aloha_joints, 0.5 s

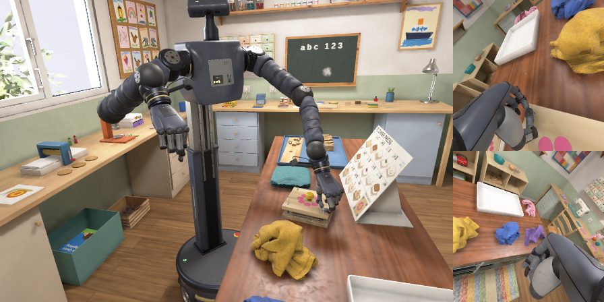R joints 37 59 -17 94 57 -78 12, 577 -447 374, 0 -1 -100, 100 0 0, 0, tips 21 44 80, 17 48 125, 6 43 74, -10 40 66, -22 39 60. L joints 61 11 -100 46 50 -27 42, 661 60 60, 0 0 -100, -94 34 0, 7, tips 18 -31 107, 18 -62 108, 6 -45 65, -10 -42 58, -22 -41 52. Torso joints 873. Base. Camera 1212 -726 629, -78 52 -34, 57 82 -5
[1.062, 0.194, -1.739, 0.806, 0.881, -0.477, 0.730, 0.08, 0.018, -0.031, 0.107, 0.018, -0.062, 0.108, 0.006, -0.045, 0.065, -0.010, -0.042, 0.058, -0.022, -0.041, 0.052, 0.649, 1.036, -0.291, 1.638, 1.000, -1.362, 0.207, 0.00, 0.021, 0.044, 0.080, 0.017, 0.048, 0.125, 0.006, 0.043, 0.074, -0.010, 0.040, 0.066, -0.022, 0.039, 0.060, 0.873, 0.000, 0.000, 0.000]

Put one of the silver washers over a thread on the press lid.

[1.049, 0.177, -1.738, 0.769, 0.892, -0.458, 0.711, 0.00, 0.018, -0.034, 0.105, 0.019, -0.057, 0.106, 0.006, -0.045, 0.065, -0.010, -0.042, 0.058, -0.021, -0.040, 0.053, 0.649, 1.036, -0.291, 1.638, 1.000, -1.362, 0.207, 0.00, 0.021, 0.044, 0.080, 0.017, 0.048, 0.125, 0.006, 0.044, 0.074, -0.010, 0.040, 0.067, -0.022, 0.039, 0.060, 0.873, 0.000, 0.000, 0.000]
